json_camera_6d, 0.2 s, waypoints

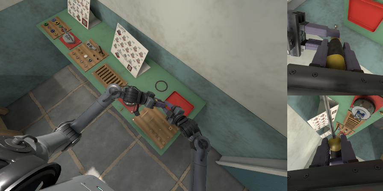R 129 58 773, -40 -49 77, -45 84 30, 27. L 99 45 756, 79 22 57, -41 -49 77, 32. Base. Head 31 67. Camera 1837, 0 -39 -92
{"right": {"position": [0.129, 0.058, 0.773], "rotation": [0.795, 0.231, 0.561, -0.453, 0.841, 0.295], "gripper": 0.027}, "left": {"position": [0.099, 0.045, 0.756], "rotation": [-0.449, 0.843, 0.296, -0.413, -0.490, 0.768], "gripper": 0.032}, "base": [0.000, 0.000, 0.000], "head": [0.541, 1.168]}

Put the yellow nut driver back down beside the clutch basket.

{"right": {"position": [0.129, 0.058, 0.773], "rotation": [0.796, 0.231, 0.560, -0.452, 0.841, 0.295], "gripper": 0.001}, "left": {"position": [0.099, 0.045, 0.756], "rotation": [-0.447, 0.844, 0.298, -0.411, -0.490, 0.769], "gripper": 0.053}, "base": [0.000, 0.000, 0.000], "head": [0.539, 1.168]}
